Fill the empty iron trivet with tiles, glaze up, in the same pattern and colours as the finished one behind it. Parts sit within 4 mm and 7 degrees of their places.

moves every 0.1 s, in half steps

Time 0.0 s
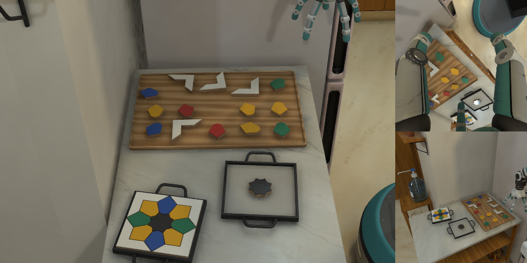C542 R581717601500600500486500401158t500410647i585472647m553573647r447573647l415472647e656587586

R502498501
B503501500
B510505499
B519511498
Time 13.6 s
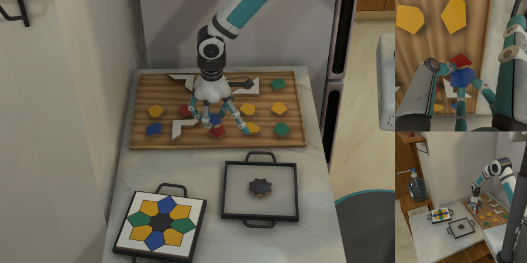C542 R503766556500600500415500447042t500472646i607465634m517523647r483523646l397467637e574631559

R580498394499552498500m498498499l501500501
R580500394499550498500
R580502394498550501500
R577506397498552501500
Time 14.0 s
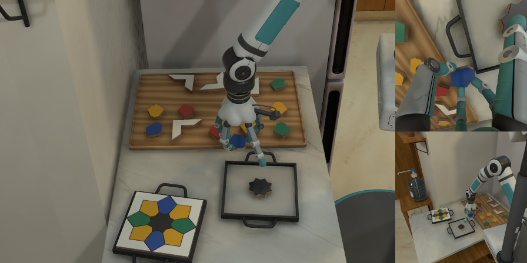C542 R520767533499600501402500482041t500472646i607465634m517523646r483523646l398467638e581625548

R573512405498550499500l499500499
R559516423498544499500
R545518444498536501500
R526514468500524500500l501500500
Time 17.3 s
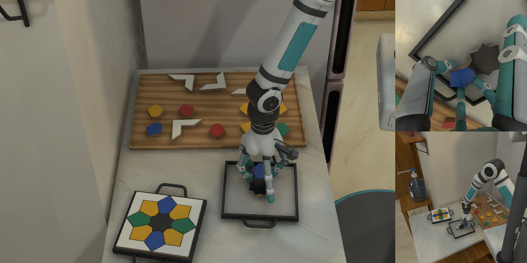C542 R532776517500600499401500516051t500467647i608465634m520527647r480527647l396466636e582627537

R502494501i504499496l492498494
R502486501i503499497
R504476505l497499497
R508468514500498500500l499499499
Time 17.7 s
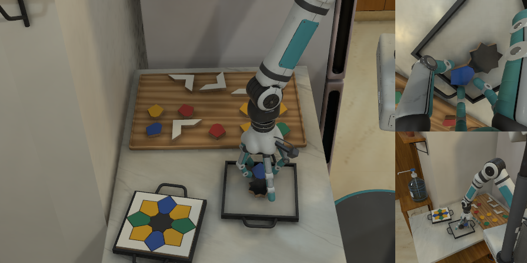C542 R532774517500600499401500516053t500466647i612464630m520528647r480527647l388464630e584625538

R515464533500496500500t500499500m501501500r499502500
R527466559500494500500i501500499
R536472585500492500500t500499500r499501500
R546484605502492499500
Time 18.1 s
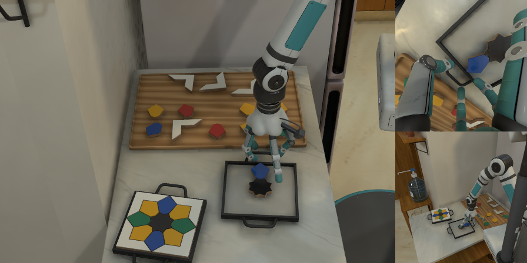C542 R537767528499600499401500511055t500465647i612464629m521529647r479529647l387463629e590619545

R551498615502492499500
R550510613502490499500
R545516600502492499500
R535518580502494499500
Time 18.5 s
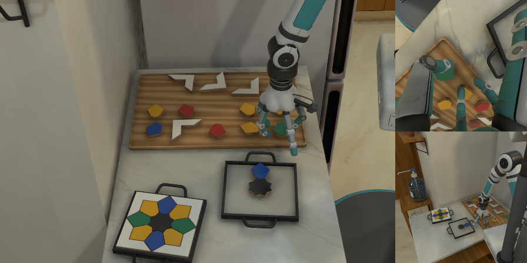C542 R547769551500600499400500505056t500464647i613464629m521529647r479529647l388463630e594616556

R523518554502494499500
R514514527
R505508511
hold
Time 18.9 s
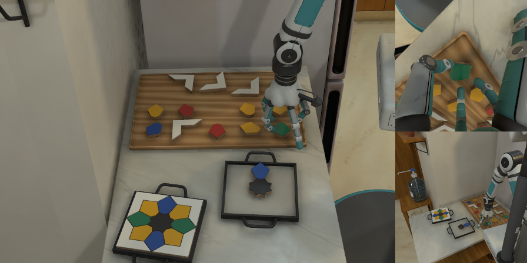C542 R550772559500600500400500502056t500464647i613464629m521529647r479529647l388463630e592617559

hold
hold
R502506501
R502512501
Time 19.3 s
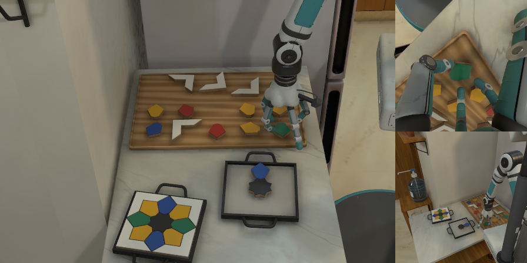C542 R550773559500600500400500502056t500464647i613464629m521529647r479529647l388463630e591617559

R502520501
R502522501
R502518501
R501508502t500502500m499498500r501498500
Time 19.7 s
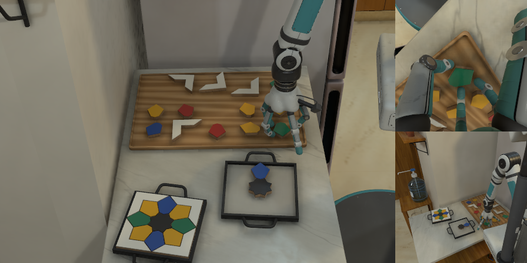C542 R550777559500600500400500503056t500464647i613464629m521529647r479529647l388463630e587620559

Rt500505500m497496500r503496500
R502500501m497496500
Rt500505500m497496500r503496500
Rt500505500m497496500r503496500
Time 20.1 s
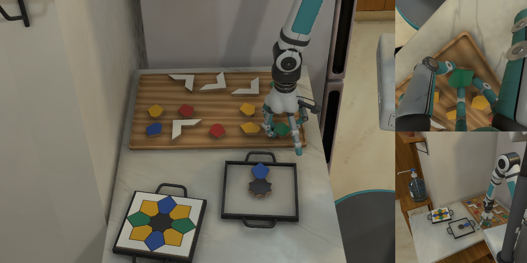C542 R550778559500600500400500503046t500469647i613464629m518525647r482525647l388463630e587620559

Rt500505500m497496500r503496500
Rt500503499i498500502m498498499r502498499
Ri496501504m498498498r502498498l503501503
R502496501t500502498i494502505l504502504
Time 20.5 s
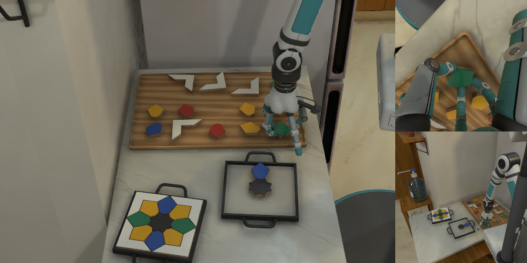C542 R550778559500600500400500503043t500471647i611464631m517524647r483524647l389464631e587620559

R502490501i494502505m499498499l504502504
R502480501l503501503
R501468496500494500500i495502504
R500460484500482500500
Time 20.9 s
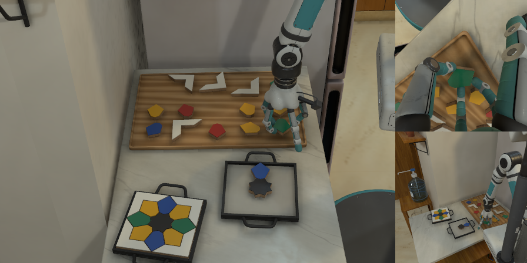C542 R550773558500600500400500499043t500471646i605466636m517524647r483524646l393465634e590618559

R499458459500462500500
R496462433500442500500
R492472405500426500500
R491484386500418500500
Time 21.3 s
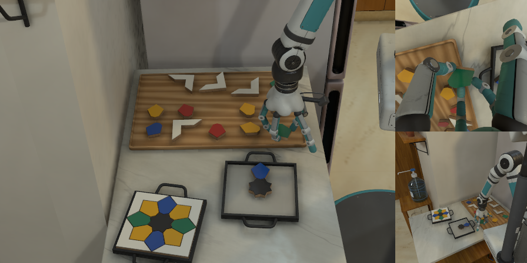C542 R548766541500600501410500456043t500471646i603467638m517524647r483524646l393465634e597614552

R490494376498416501500
R490502374498414501500
R491508378498414499500
R493514386498418499500
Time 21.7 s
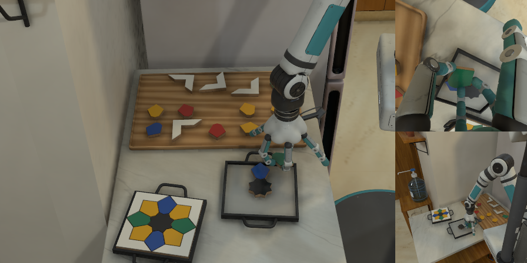C542 R546767515500600501454501411043t500471646i603467638m517524647r483524646l393465634e595617540

R494518406498428501500
R495518431498440501500
R497514461498462501500
R500510484498482501500
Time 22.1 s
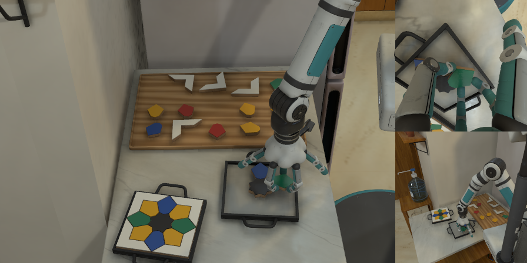C542 R545771502500600501489501401043t500471646i603467638m517524647r483524646l393465634e592622531

hold
hold
hold
R502498501500500500500
R504500501499498498500
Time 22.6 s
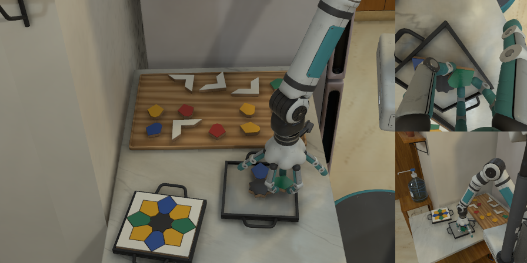C542 R545771502500600500491500400043t500471646i603467638m517524647r483524646l393465634e591623531

R505502503501496498500
R503502503
R502504501i499500501m498498499r501498500l501500501
R502506501
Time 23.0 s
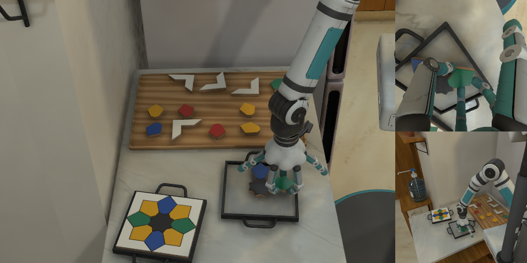C542 R545772502501600501492501400043t500471646i603467638m517524647r483524646l393465634e590623530

R501508502
R499508502i501500499
R501508502
R501508502
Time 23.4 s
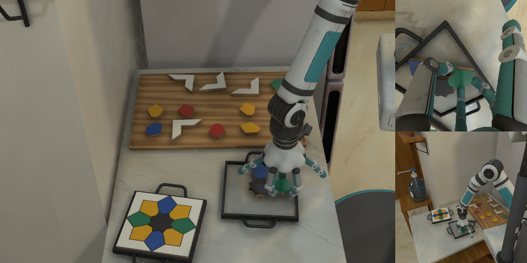C542 R545775502501600501492501400043t500471646i602467638m517524646r482524647l394465635e589625529

R502506501i499500500
R502506501
hold
hold
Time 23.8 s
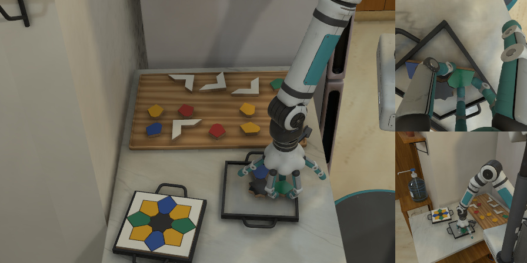C542 R545776502501600501492501400043t500471646i601467638m517524646r482524647l394465635e588626529

hold
Rt500501500m499499500r501499500
Rt500500499m500499500r501500500
Rt500499500m500501500r500501500
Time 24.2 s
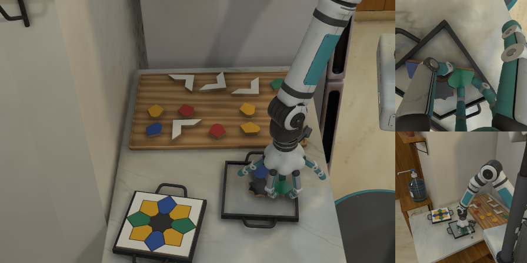C542 R545776502501600501492501400043t500471646i601467638m517524647r482524647l394465635e588626529

Rt500499500m501501500r499501500
R502500501t500499500r499501500
Rt500498500m501502500r499502500
Rt500495500i505498497m503504500r497504500l497499498
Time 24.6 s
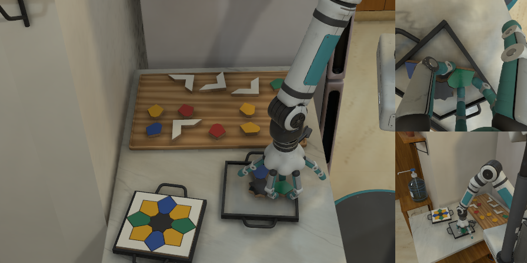C542 R545776502501600501492501400046t500469646i601467638m518525647r481525647l394465635e588626529

Ri508497494l496499496
Ri509497493l495499496
hold
R501494502i504499496
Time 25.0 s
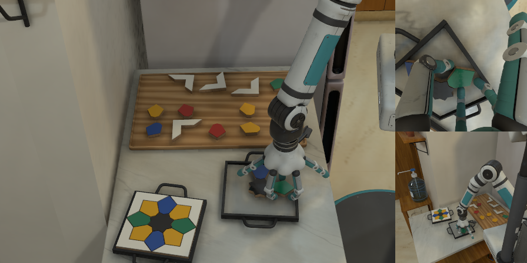C542 R545776502501600501492501400055t500465646i610464632m521528647r479528647l391465633e588626529

R501486502i503499498l496499496
R502478506500504500500l497499497
R504470513500508500500l497499497
R505466534500520500500
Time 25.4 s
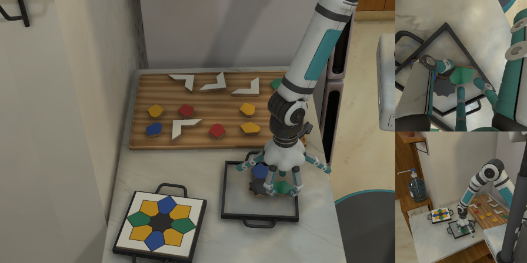C542 R545773503501600501490501401055t500465646i613463629m521529647r479529647l390464632e590623531

R505464561500536500500l496499496
R506472590500548500500
R508482610500554500500l497499497
R509490620501556502500
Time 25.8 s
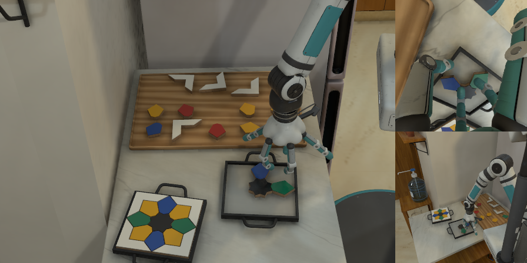C542 R546767520501600500459500409055t500465646i613463629m521529647r479529647l389464631e594617541

R510496624502556501500
R510498626502556499500
R510500626502556499500
R510500626502556501500
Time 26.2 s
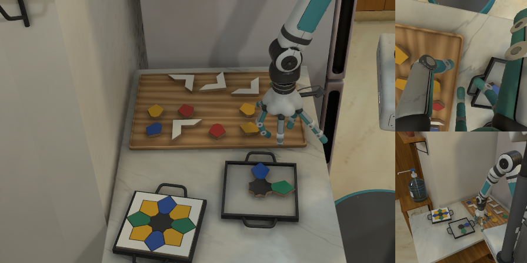C542 R548767547501600499425501434055t500465646i613463629m521529647r479529647l389464631e596615554

R510498626502556501500
R510498626502558501500
R508498626502558499500
R508500626502556499500
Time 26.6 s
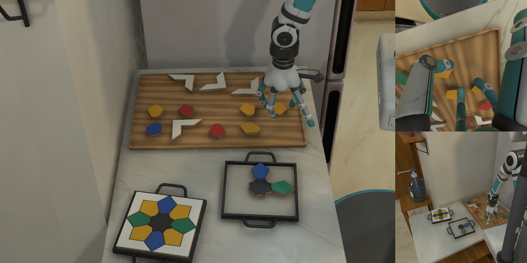C542 R549766573501600499404500471055t500465646i613463629m521529647r479529647l389464631e597614566

R508502626502556501500
R510506624502556501500
R509512620502556499500
R507516606502552499500
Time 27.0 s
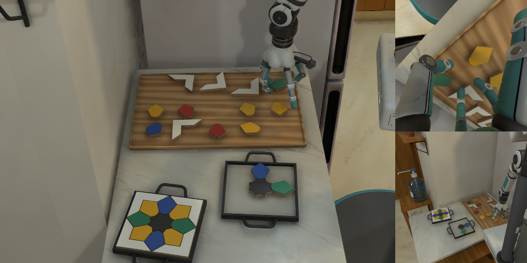C542 R551768599500600499401500512055t500465646i613463629m521529647r479529647l389464631e596617578

R505518584502546499500
R503516555502532501500
R504514528502518501500
R503508510
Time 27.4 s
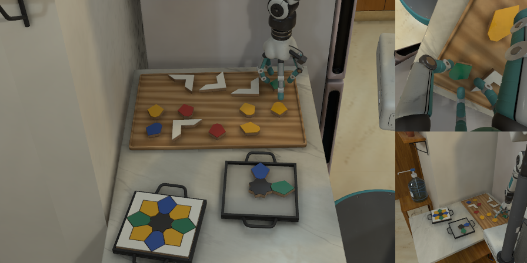C542 R552772612500600500407500536055t500465646i613463629m521529647r479529647l389464631e594620586

R502502501500502500500
hold
hold
hold
R500506500
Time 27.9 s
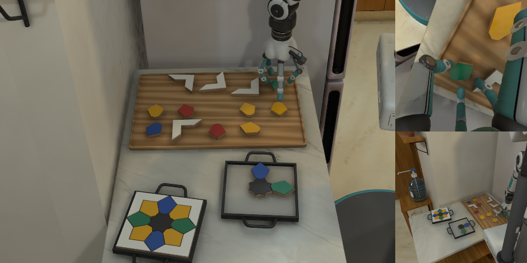C542 R552772612500600500407500537055t500465646i613463629m521529647r479529647l389464631e594620586

R501514502
R502520501
R502522499
R502518499
